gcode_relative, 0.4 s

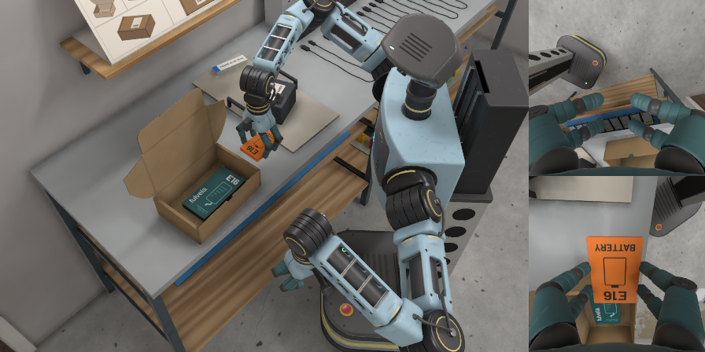R 429 -49 115, 1 1 -100, -79 62 0, 61, tips 19 -41 130, 19 36 131, -19 36 131, -19 -41 131. L 297 360 150, -1 -14 -99, 87 49 -8, 28, tips 19 22 109, 19 -22 109, -19 -22 109, -19 22 109. Base. Camera 317 868 1122, 7 -62 -78, -100 -7 -3

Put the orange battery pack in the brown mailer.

T1 G91 G1 X79.2 Y69.0 Z-1.7 A-0.7 B-0.2 C2.0 S46.2
T2 G91 G1 X0.1 Y0.3 Z-0.1 A0.0 B0.0 C0.0 S27.6
